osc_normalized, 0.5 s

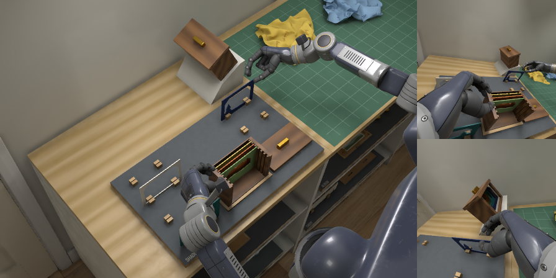R 677 -252 938, 9 79 -60, 100 -9 3, 20, tips 15 29 124, 23 65 126, 6 64 126, -10 40 66, -22 39 59. L 476 101 972, 8 -79 -61, -100 -6 -6, 19, tips 15 -30 124, 24 -64 125, 7 -64 125, -9 -39 64, -22 -40 56. Base. Camera 2 566 2047, 43 -40 -81, -68 -74 1

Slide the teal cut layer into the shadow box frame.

[0.000, 0.000, 0.000, 0.000, 0.000, 0.000, 0.59, 0.000, 0.000, 0.000, 0.000, 0.000, 0.000, 0.000, 0.000, 0.000, 0.000, 0.000, 0.000, 0.000, 0.000, 0.000, -0.164, 0.688, -0.045, 0.058, 0.026, 0.017, 0.59, 0.000, 0.000, 0.000, 0.000, 0.000, 0.000, -0.006, 0.001, 0.000, 0.000, -0.002, 0.011, 0.000, 0.002, 0.012, 0.000, 0.000, 0.000]
